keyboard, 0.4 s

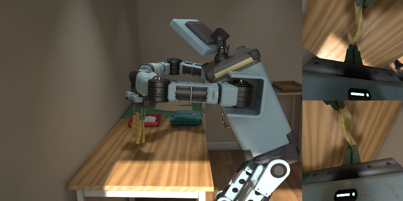R -116 437 1623, -11 98 -14, -92 -15 -35, 3. L -73 438 1523, -14 99 5, 93 11 36, 3. Base. Camera 1430, -1 22 98, 100 6 0

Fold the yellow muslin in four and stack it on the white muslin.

R> a10 r5 w3 k1 e15 j3 x1 L> a36 r5 s3 k1 e14 j3
